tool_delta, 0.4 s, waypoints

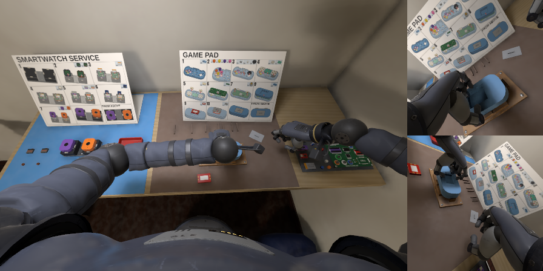R 297 564 309, 0 100 0, -67 0 74, 9, tips 18 30 106, 18 64 107, 7 44 74, -10 40 66, -22 39 59. L 75 599 312, 0 100 0, -2 0 -100, 26, tips 16 -18 106, 16 -75 107, 7 -43 74, -10 -40 66, -21 -39 60. Base. Head 4 58. Camera 652, 0 85 53, 100 0 0

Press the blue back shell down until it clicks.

R500500500t500500500i500500500m500500500r500500500l500500500 L499501515500500500501t500500500i500500501m500500500r500500500l500500500 B500500500
